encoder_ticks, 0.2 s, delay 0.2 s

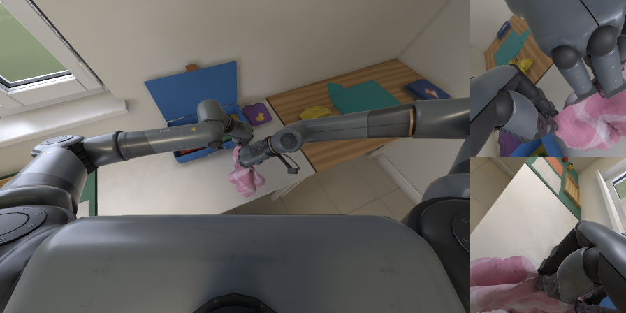R joints 71 69 -104 118 -74 18 115, 363 -49 226, 20 7 -98, -17 98 3, 0, tips 16 36 123, 24 49 125, 6 52 126, -13 47 121. L joints 44 46 -69 119 51 -51 0, 455 -28 228, 9 4 -99, -20 98 2, 0, tips 16 -40 124, 24 -52 125, 6 -45 123, -13 -47 121. Torso joints 826. Base. Head 0 63. Camera 114 0 780, 45 0 -89, 0 -100 0
2851,2838,859,3394,1209,2254,3352,0,16,36,123,24,49,125,6,52,126,-13,47,121,2552,2573,1261,3401,2627,1470,2047,0,16,-40,124,24,-52,125,6,-45,123,-13,-47,121,826,0,0,2048,2047,2764

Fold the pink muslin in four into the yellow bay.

3013,2806,798,3437,974,2201,3843,0,21,68,108,22,30,116,6,41,120,-13,47,121,2646,2601,1282,3402,2835,1439,1878,0,21,-72,108,22,-31,115,6,-39,120,-13,-48,121,825,0,0,2048,2047,2764
